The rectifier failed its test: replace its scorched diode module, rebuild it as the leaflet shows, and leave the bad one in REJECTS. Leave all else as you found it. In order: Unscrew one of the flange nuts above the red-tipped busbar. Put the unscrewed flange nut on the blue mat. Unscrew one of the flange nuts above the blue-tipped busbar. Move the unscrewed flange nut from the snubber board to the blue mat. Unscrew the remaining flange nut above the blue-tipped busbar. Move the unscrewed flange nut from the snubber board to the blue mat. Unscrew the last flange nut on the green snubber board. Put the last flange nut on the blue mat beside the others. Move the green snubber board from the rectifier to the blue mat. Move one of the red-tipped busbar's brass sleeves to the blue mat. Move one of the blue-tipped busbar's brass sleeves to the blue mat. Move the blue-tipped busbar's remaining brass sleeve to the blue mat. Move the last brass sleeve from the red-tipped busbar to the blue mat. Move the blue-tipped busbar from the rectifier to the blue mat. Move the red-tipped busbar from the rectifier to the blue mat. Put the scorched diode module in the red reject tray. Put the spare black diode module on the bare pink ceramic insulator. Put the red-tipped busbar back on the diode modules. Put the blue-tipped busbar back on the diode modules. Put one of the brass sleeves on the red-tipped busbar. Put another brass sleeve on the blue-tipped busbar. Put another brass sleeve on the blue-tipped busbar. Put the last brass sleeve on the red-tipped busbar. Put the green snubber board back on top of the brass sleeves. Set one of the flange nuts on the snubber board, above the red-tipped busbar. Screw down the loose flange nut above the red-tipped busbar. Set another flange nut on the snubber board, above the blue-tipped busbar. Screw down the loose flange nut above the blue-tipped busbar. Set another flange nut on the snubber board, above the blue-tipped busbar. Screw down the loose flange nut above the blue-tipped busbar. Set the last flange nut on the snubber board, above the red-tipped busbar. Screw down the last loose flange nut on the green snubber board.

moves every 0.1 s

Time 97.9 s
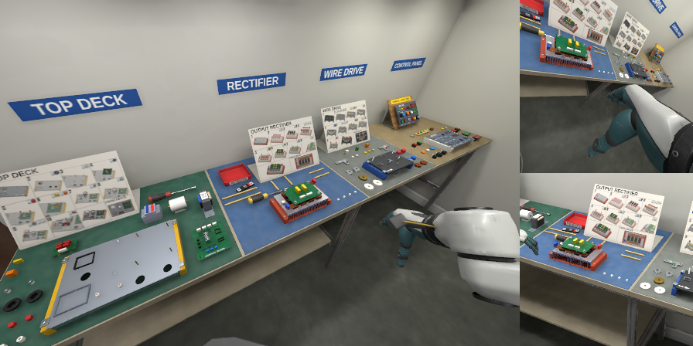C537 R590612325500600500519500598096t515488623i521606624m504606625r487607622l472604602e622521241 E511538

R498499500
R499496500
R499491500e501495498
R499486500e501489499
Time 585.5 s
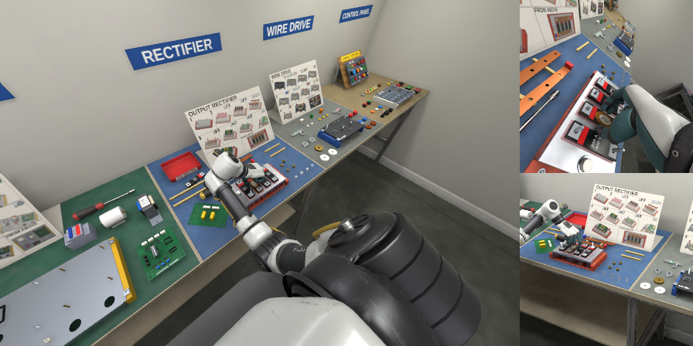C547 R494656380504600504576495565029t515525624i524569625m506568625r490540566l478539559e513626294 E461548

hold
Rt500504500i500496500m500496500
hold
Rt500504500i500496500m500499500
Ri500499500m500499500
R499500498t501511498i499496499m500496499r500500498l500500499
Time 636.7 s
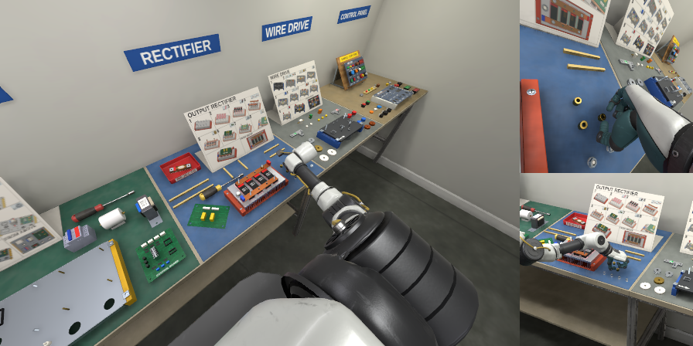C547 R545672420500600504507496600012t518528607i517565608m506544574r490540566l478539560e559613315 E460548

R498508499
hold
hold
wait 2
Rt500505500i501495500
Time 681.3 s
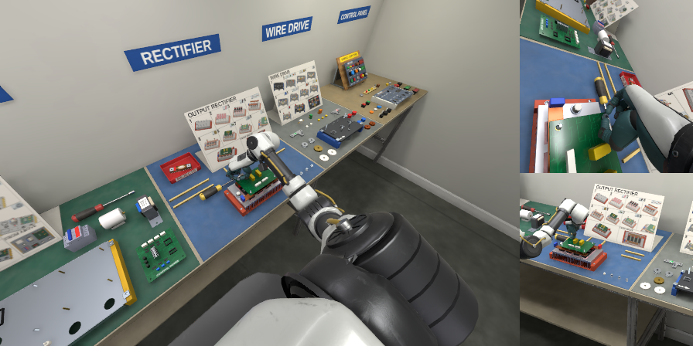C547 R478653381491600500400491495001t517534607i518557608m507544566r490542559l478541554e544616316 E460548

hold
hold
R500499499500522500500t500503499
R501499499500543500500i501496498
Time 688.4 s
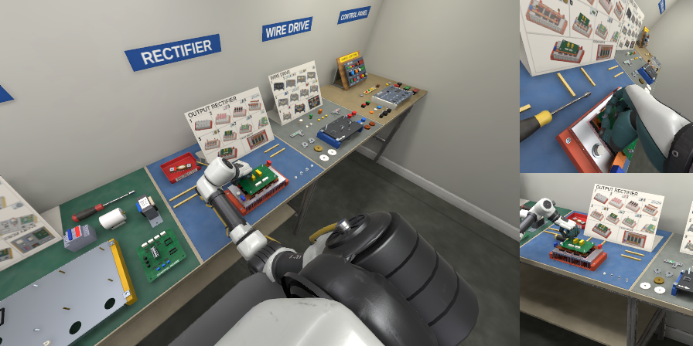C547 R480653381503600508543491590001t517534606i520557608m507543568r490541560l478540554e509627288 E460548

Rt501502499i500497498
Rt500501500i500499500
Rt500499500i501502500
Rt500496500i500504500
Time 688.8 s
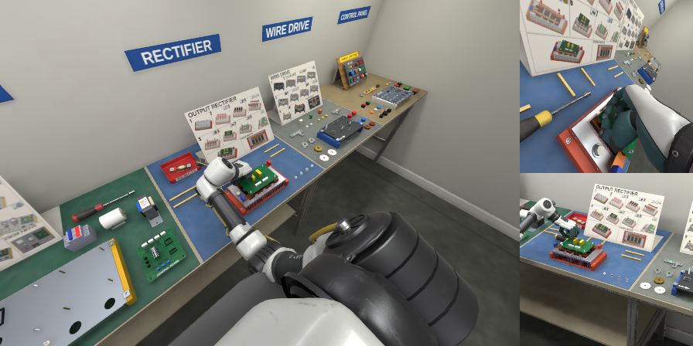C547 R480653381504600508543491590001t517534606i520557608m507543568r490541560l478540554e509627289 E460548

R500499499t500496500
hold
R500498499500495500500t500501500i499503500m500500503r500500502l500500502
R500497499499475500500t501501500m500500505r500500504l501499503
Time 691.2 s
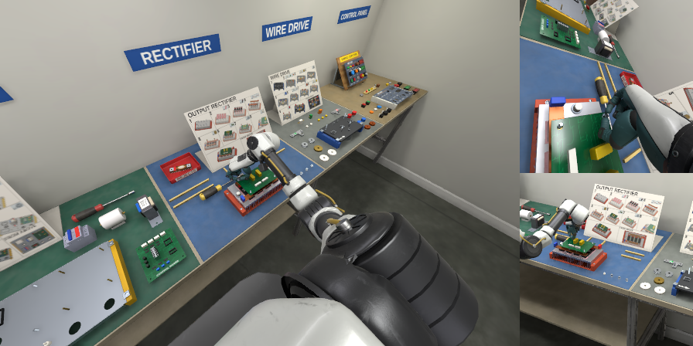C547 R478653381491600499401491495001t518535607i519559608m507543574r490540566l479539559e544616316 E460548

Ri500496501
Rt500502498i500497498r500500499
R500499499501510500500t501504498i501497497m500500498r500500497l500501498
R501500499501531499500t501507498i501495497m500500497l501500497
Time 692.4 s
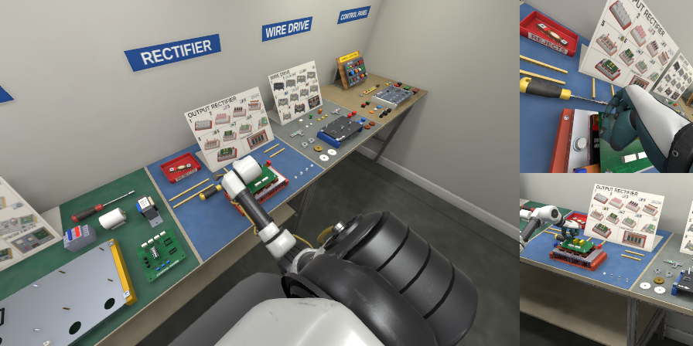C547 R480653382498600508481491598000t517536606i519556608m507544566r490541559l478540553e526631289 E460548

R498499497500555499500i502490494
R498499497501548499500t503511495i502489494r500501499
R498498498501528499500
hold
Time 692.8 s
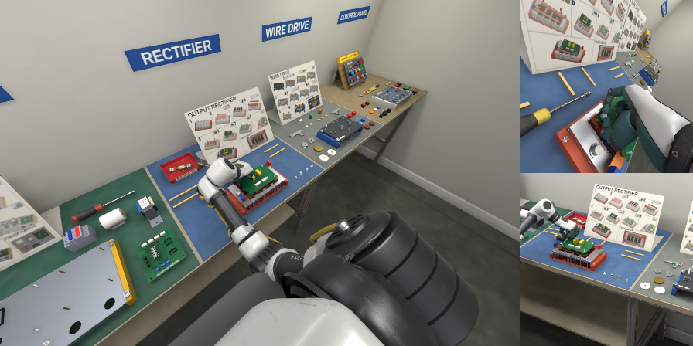C547 R481653381504600508542491590000t515537606i526554608m507544565r490542558l478541552e510628288 E460548

R496498500t503506497i494495497
Rt504502498i493498498m500500501r500500501
Rt503501499i497499499
Rt500501499i504498499m499500500r500500499
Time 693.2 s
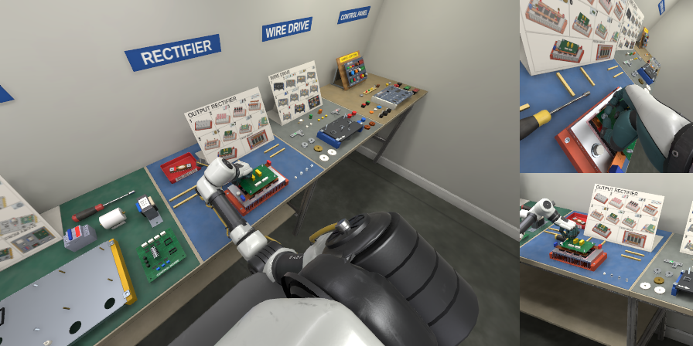C547 R481653381504600508542491590000t515536606i520555608m507544565r490542558l478541552e509627288 E460548

Rt500499500i507500500m500500499r500500499
Rt500497501i506502499
Rt501495501i504506499m500500501r500500501l500500501
Rt503494501i498507500m500499505r500498503l500500503
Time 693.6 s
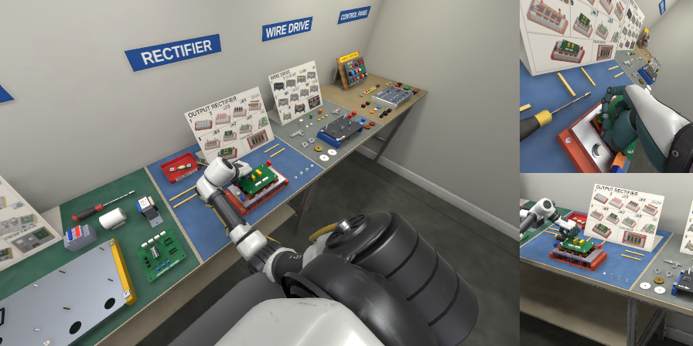C547 R480653381504600508542491590003t515533607i527558607m507544565r490542558l478541552e509627288 E460548

Rt503496500i494505501m500499507r500499506
Rt502501500i493502501m500500506r500499505l500500503
R500498499500492500500i495500500m500500504r500500504l501498503
R500497499499471500500m500500503l501498503
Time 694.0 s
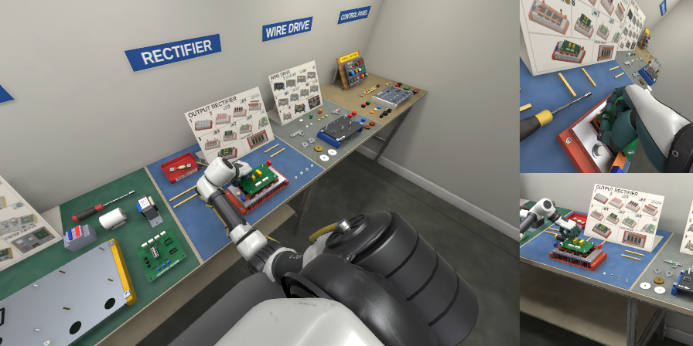C547 R480653381504600508539491592007t517531607i520563608m506544572r490540564l478540557e510627288 E460548

R501496500499453500500i498500500r500500502l501499503
R500496500500447501500l500500502
R499497500501447501500i499500500
R498497500501449501500
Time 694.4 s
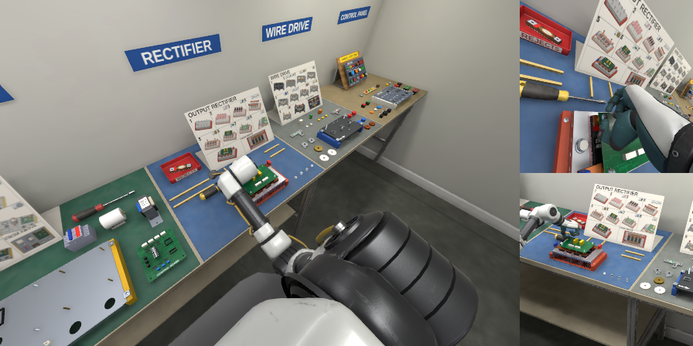C547 R480653382498600508470492595006t517532607i518563608m507543574r490540566l479539559e528631290 E460548

R498498499500451501500
R498498499500452500500
R498499499500452501500
R498499499499452501500
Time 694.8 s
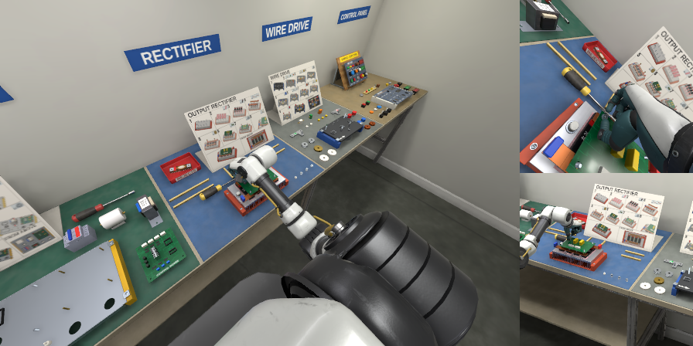C547 R479653382494600505416492554006t517532607i518563608m507543574r490540566l479539560e545625303 E460548

R498499499499450501500
R498499499499453501500
R498498499500470501500
R499497499500488501500
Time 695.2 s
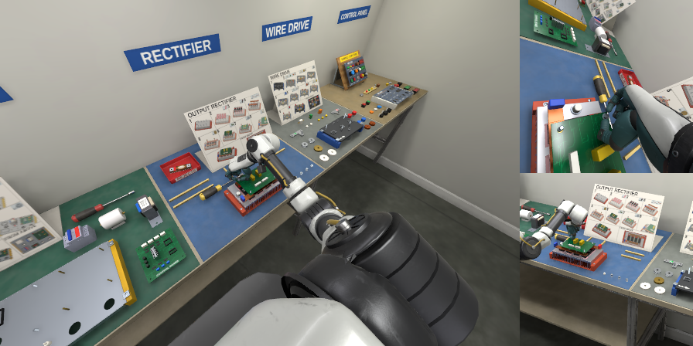C547 R478653381491600500400491497006t517532607i518563608m507543574r490540566l479539560e544617315 E460548

hold
hold
hold
Rt500501500i500498500
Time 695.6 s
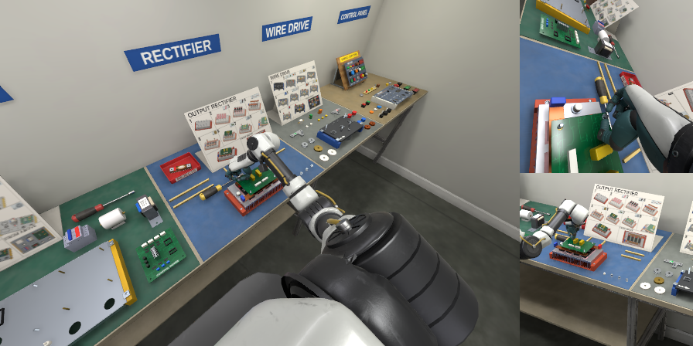C547 R478653381491600500401491495006t517532607i518563608m507543574r490540566l479539560e544616316 E460548

R499499499t500505500i500495500
Ri500495500
Rt500502500i500495500
Rt500498500i501495500
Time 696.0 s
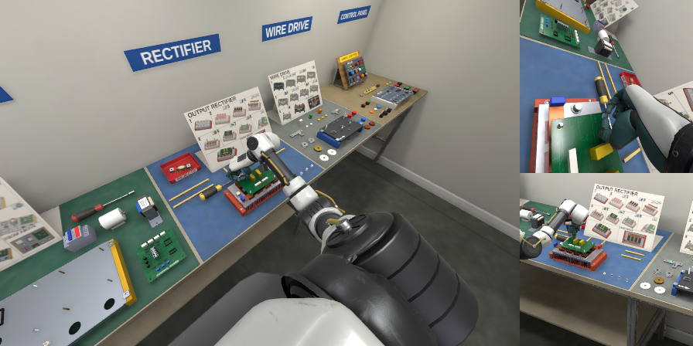C547 R478653381491600500401491495001t517535607i518558609m507543574r490540566l479539560e544616316 E460548

Rt500501498i500497498
Rt501503497i501496497m500500498r500500498l500500498
R501499499500514500500t501507497i501495497m500500497r500500497
R501499499500535499500m500500497l501500497
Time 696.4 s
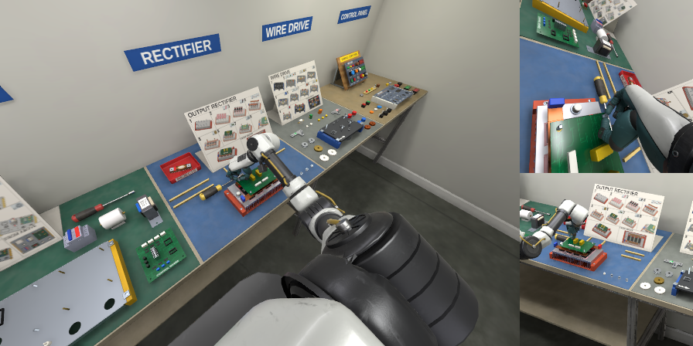C547 R478653381491600500400491502001t518534606i519556608m507543572r490540564l478539558e545617314 E460548

R502499498500547500500t500505499m500500497r500500497
R501499498500550500500t500503499i500496498r500501498l500501498
R501499498500549500500i501496498
R500499498501548500500
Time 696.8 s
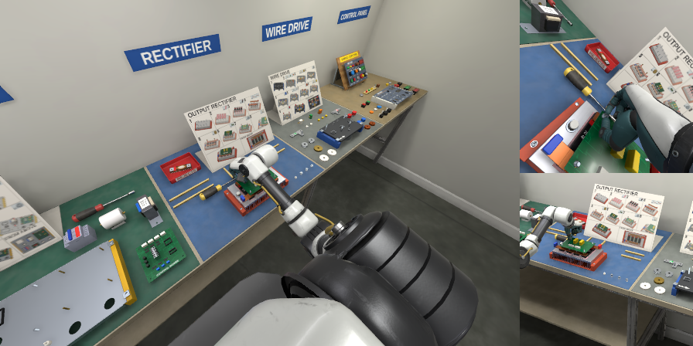C547 R479653382493600505425492565000t517535606i518557608m507543569r490541561l479540555e543626300 E460548

R500499498501548500500
R500499498500549499500
R500499498500551499500
R499499498500553499500
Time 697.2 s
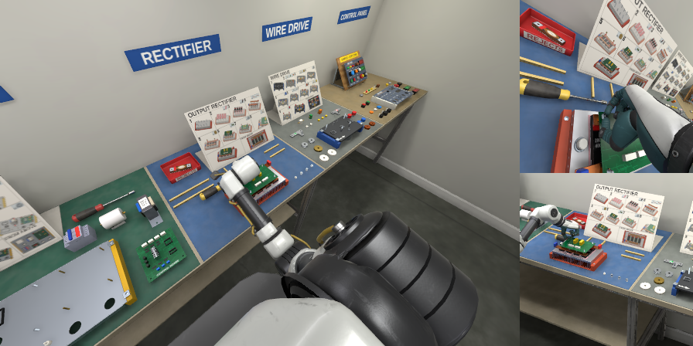C547 R480653382498600508484492598000t517535606i519556608m507543569r490541561l478540555e525631289 E460548

R499499497500556499500t502503499
R498499498501545499500
R498499499501523499500
hold
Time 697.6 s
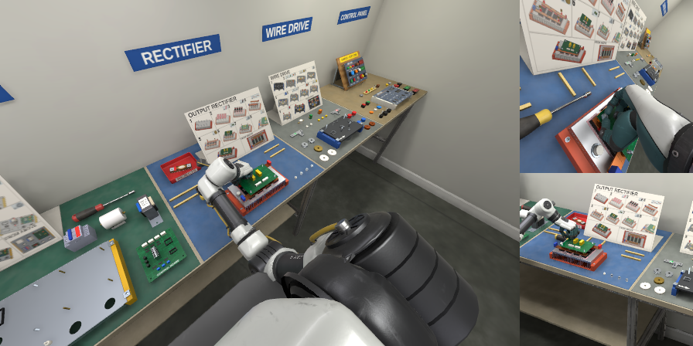C547 R481653381503600508542491590000t516534606i519556608m507543569r490541561l478540555e510627289 E460548

hold
Ri500497498
Rt500501500i500499500
Rt500499500i500501500
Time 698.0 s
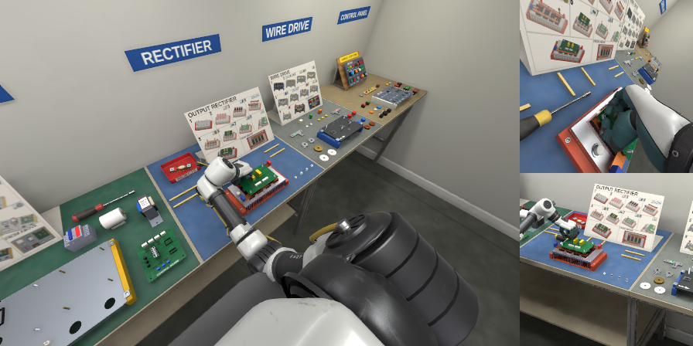C547 R480653381504600508542491590000t516534606i519556608m507543569r490541561l478540555e509627289 E460548

Rt500496501i500503500
R499499499t501495501i500505500
hold
Rt500500499i499504500m500500502r500500502l500500501
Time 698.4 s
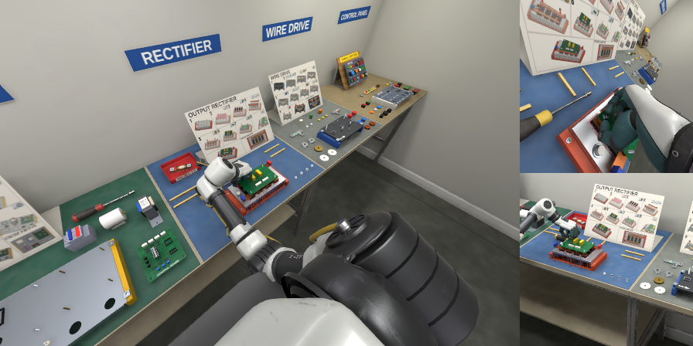C547 R480653381504600508542491590007t517530607i519561608m507543569r490541561l478540555e509627288 E460548

Rt500502499m500500503l500500502
R500498499500497500500t501502499m500500504r500499503
R500497500500478500500t501501500i500500499r500500502l500500502
R500496500500457500500r500500502
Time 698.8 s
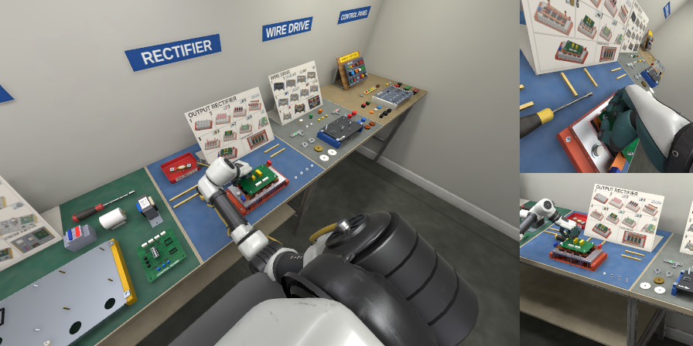C547 R480653381503600508531492595007t517531606i518563608m507543573r490540564l478540557e512628288 E460548

R500496500500447500500
R500496500500447501500r500500501l500499501
R499497500500449501500l501499501
R498497500500450501500
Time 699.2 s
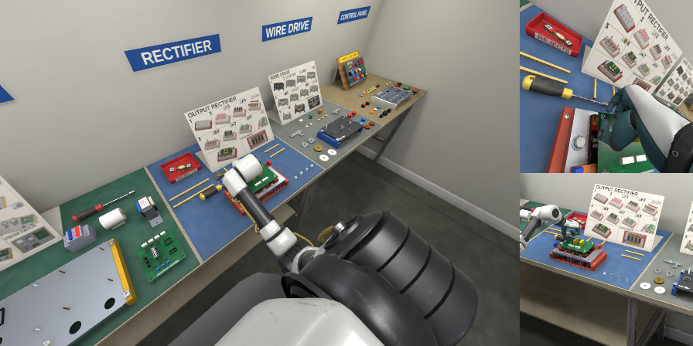C547 R480653382497600507459492591006t517532606i518563607m507543574r490541566l478539559e532630292 E460548

R497498500500452501500
R498498499500452501500
R498499499500451501500
R498499499500450501500
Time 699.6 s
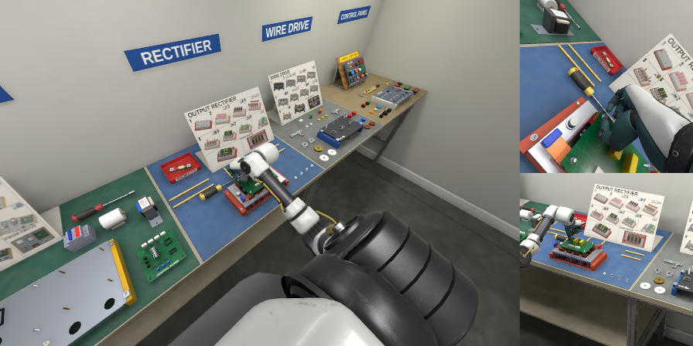C547 R479653382493600504410492544006t517532606i518563607m507543574r490541566l479539559e546623305 E460548

R498499499499450501500
R498498499499464502500
hold
R500498498500496500500
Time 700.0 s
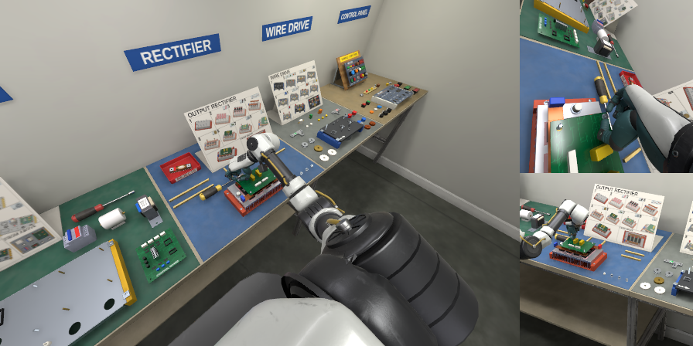C547 R478653381491600499400491496006t518532606i518563607m507543574r490541566l479539559e544616316 E460548

hold
R500498499500500500500
Rt500503500i500497500
Rt500504500i501496500
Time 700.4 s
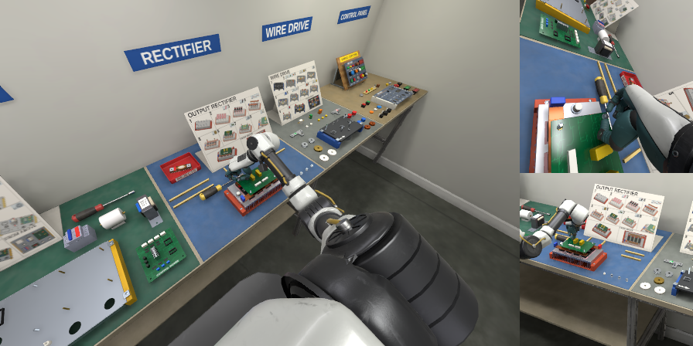C547 R478653381491600500400491495005t518532606i518562607m507543574r490541566l479539559e544616316 E460548

Rt500504500i501496500
Rt500498500i501495500
Ri500496500
Ri500498500
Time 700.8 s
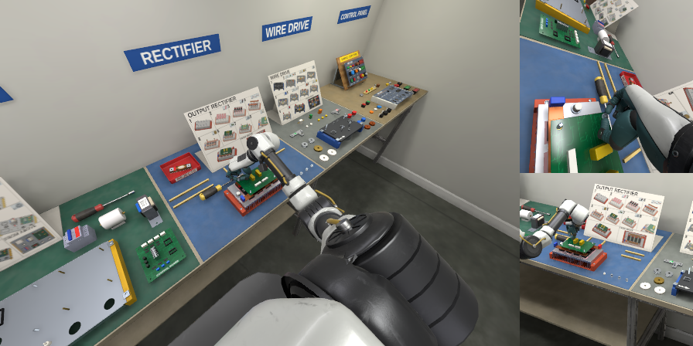C547 R478653381491600499401491495002t518533606i519557608m507543574r490541566l479539559e543616316 E460548

Rt500503498i500498498
Rt501509496i501494496m500500497r500500497l500500498
Rt501513494i502490494
R500498498m500500497l501500497
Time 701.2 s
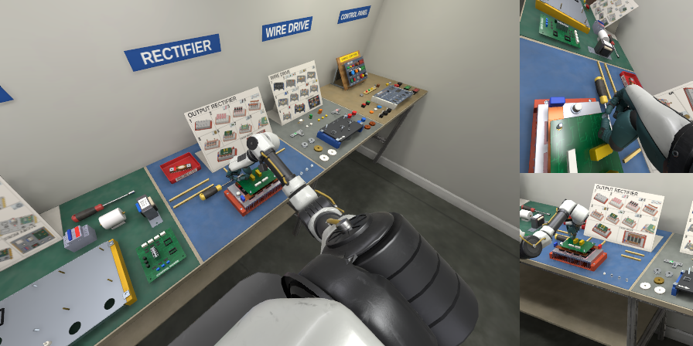C547 R478653381491600500400491495001t518534606i519557608m507543571r491541563l479539557e543616316 E460548

R500498498500501500500t501512494i502488493m500500497r499500497
R501499498500518500500t501512494m500500497l501500498
R501499498500539499500m500500497r500500497l500500498
R502499497500549500500t502511495i497490494m500500497r500501497l500500498
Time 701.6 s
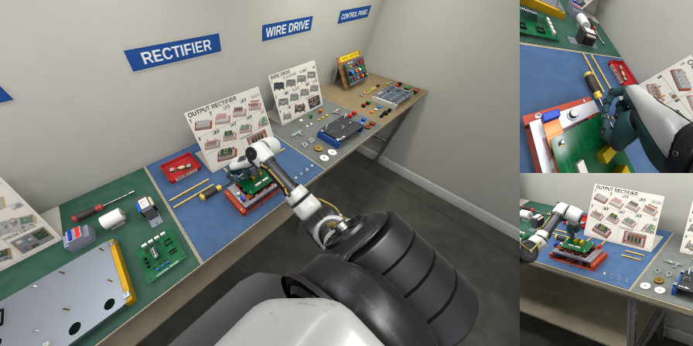C547 R479653382492600502405492530000t515535606i524556608m507543567r490540560l479539555e547619311 E460548

R501499497500550500500
R501499498501548500500t504511494i498489493m500500497r500501497l500501498
R501499498501548500500t504509495i502490494m500501498
R501500498501548500500t503505497i501494496r500501499l500501499
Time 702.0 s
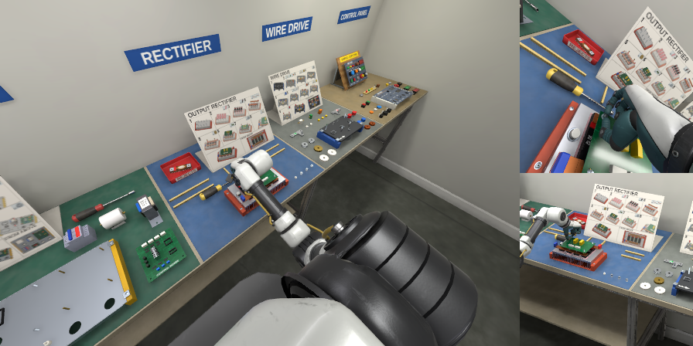C547 R480653382495600507446491584000t517535606i520557608m507544564r490542557l479540552e539628296 E460548

R500500497500550499500t503503498i500496497m500500502r500500501l500501501
R500499497500552499500i499496498m500500503r500500503l500500502
R499499497500555499500m500500504l500499502
R498499497501556499500r500500503l501499502
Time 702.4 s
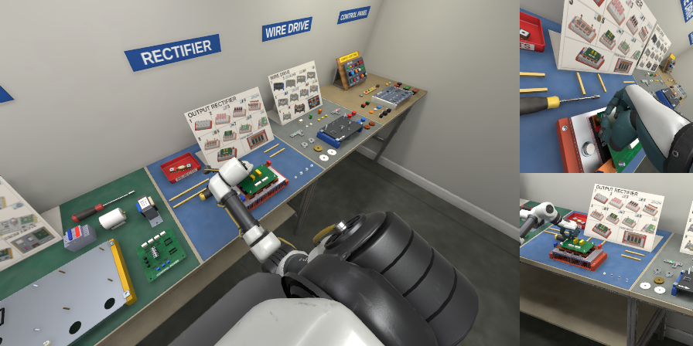C547 R481653381501600508518492598000t517535606i519556608m507544568r490542560l478540554e518630288 E460548

R497498498501540499500m500500502
R497498499501519499500
hold
hold
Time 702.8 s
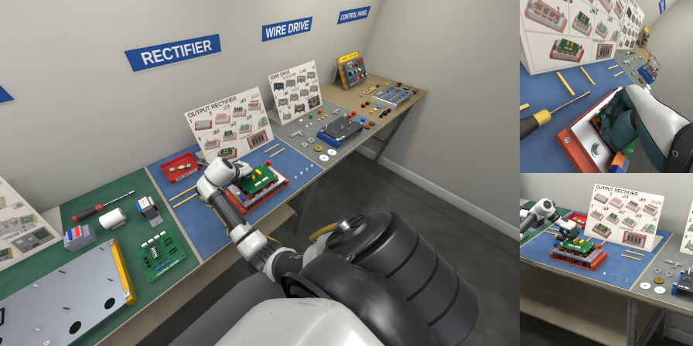C547 R481653381504600508543491590000t517535606i519556608m507544569r490541561l479540555e509627289 E460548

R498498500t502503499i501497498
Rt501501499i500499499
Rt500499500i500501500
Rt500497500i499503500
Rt500495502i499504500
Rt501496501
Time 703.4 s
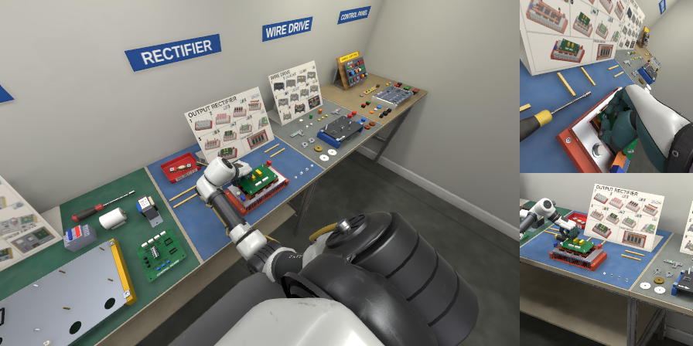C547 R480653381504600508543491590005t517532606i518559608m507544569r490541561l479540555e509627289 E460548

R500498499500499500500t501499500i500503500m500500501r500500501l500500501
R500498499500484500500t501501499m500500502r500500502l500500502
R500497500500462500500m500499503l500499502
R501496500500449501500t500501500m499500504r500500502l500499502
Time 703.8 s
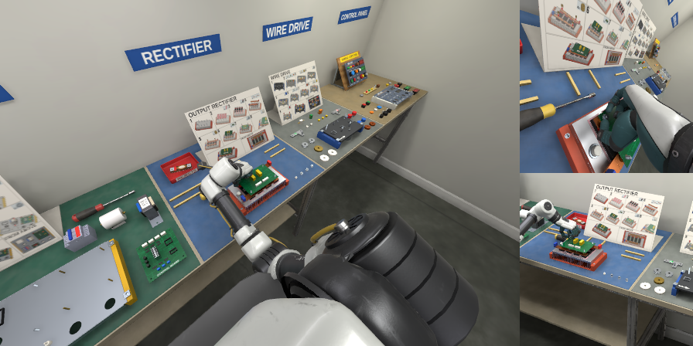C547 R480653381502600508519492598007t518531606i518562608m507544571r490541563l479539557e515629287 E460548

R501496500500446501500l500500502
R499497500500448501500r500500502l500500502
R498497500500450501500m500500501r500499501
R497498500500451501500
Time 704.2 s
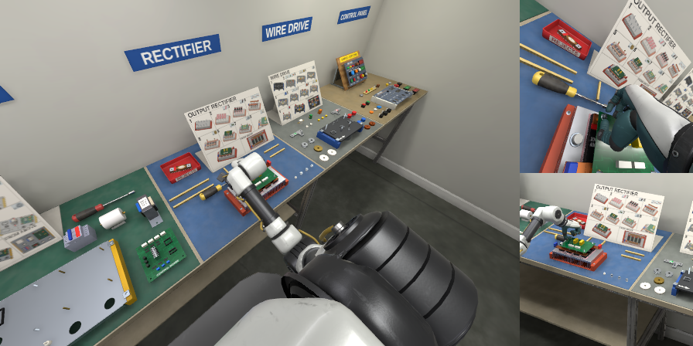C547 R480653382496600507447492585007t518531607i518562608m506544574r490541565l479539559e535629294 E460548

R498499499500452501500r500499501
R498499499500452501500
R498499499499451501500
R498499499499450501500
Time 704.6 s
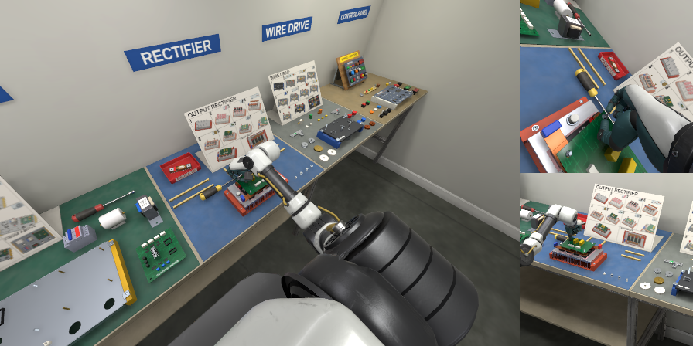C547 R479653382493600503405492531007t518531607i518562608m506544574r491540566l479539560e547621308 E460548

R498498499500460501500
R498498499500478501500
hold
hold
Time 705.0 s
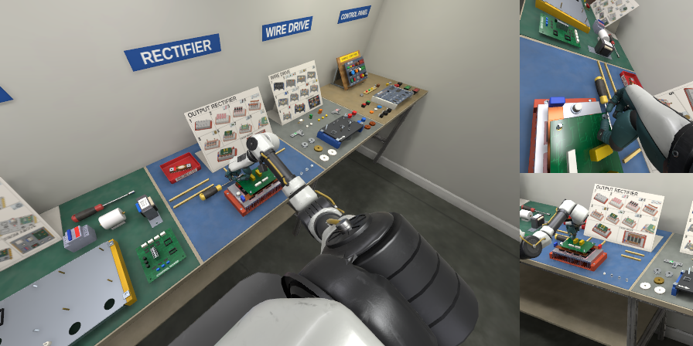C547 R478653381492600500400492495006t518532606i518562608m506544574r491540566l479539560e544616316 E460548

hold
hold
R500498499t500505500i500495500
hold
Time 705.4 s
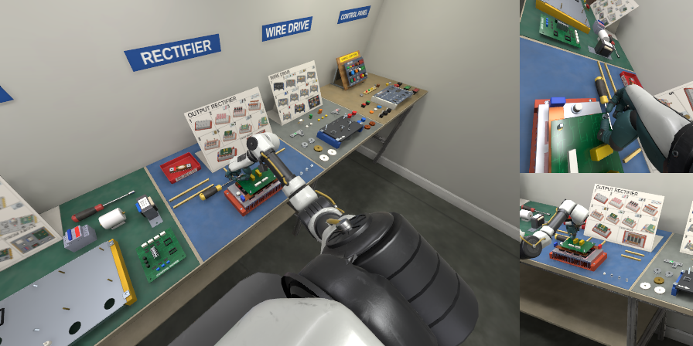C547 R478653381491600500400491495005t518533606i518561608m506544574r491540566l479539560e544616316 E460548

Ri501495500
Rt500498500i501495500
Rt500500498i500497498
Rt500503497i500496497m500500498r500500498l500500498
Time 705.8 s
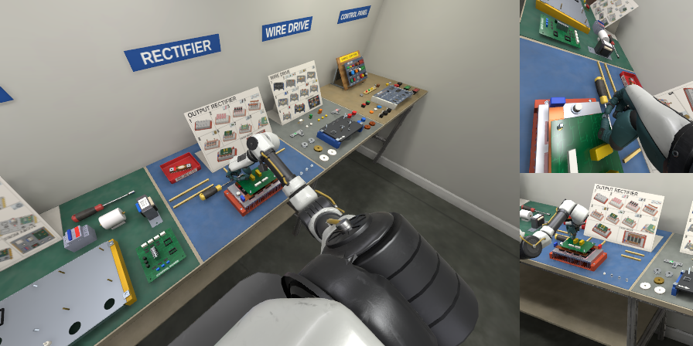C547 R478653381491600500400491495002t518533607i519557608m506544574r491540566l479539560e544616316 E460548

R500499499500504500500t501506497i501495497m500500497r500500497
R501499499500522500500t501506498m500500497l501500497
R502499499500541500500m500500497r500500497
R502499498500550500500m500500497l500501498
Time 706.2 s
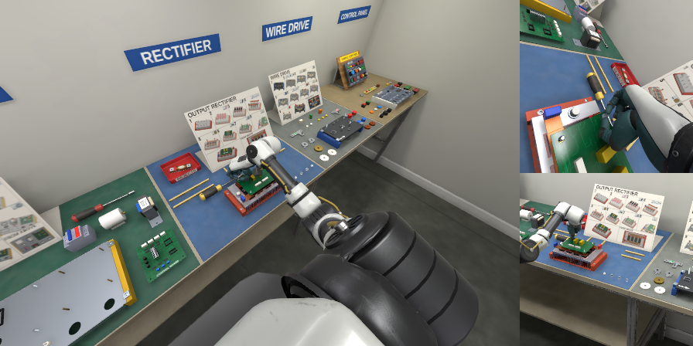C547 R479653382492600502403492524000t518535606i519557608m506544571r491540563l479539557e547620310 E460548

R501498498500550500500t500504499r499501498
R500498498501548500500
R500499498501548499500
R500499498501548499500
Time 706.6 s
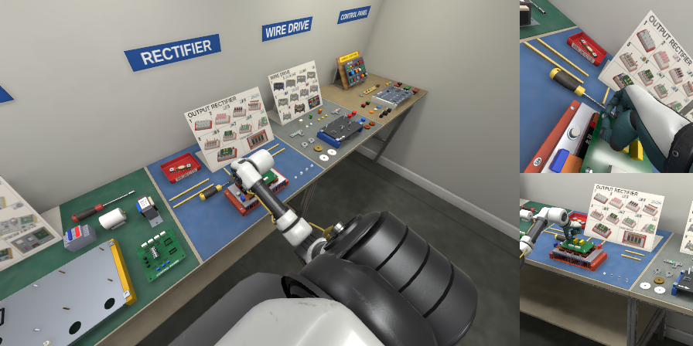C547 R479653382494600506442492581000t517535606i519557608m506544568r490541561l478540555e538629295 E460548

R500499498500550499500
R500499498500551499500
R500499498500554499500
R499499498501554499500
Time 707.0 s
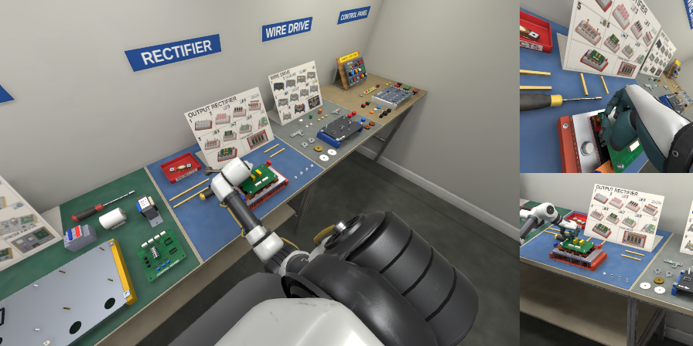C547 R480653381500600508511492599000t517535606i519556608m506544568r490541561l478540555e518630288 E460548

R499498498501537499500t502503498i500497498m500500501r500500501
R499498499501516499500
hold
hold
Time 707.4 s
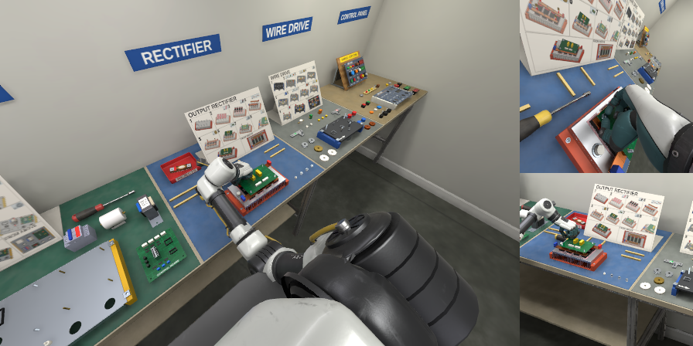C547 R481653381503600508543491590000t517534606i519556608m506544569r490541562l478540555e510627289 E460548

R499498500t501503499i500498499
Rt500501500i500499500
Rt500499500i500501500
Rt500497500i500503500
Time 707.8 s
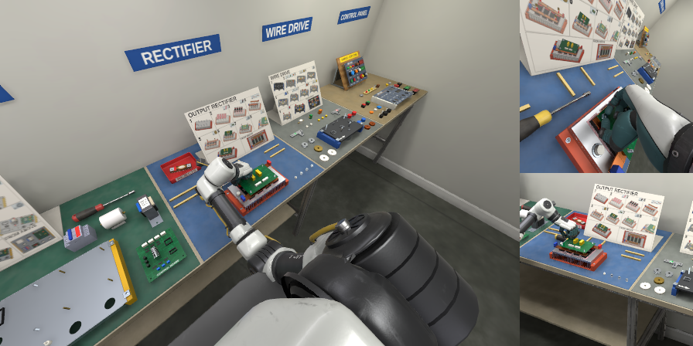C547 R480653381504600508543491590001t517534606i519556608m506544569r490541562l478540555e509627289 E460548

Rt500495502i499505500
Rt500497500
Rt500500499
Ri499504501
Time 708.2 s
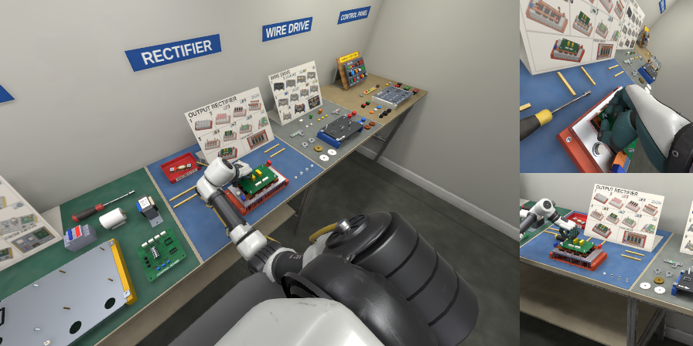C547 R480654381504600508543491590005t517531606i519557607m506544569r490541562l478540555e509627289 E460548

R500497501500497500500i499505501
R500496502500479500500
R500495502500458500500i499506502
R500494503500448500500
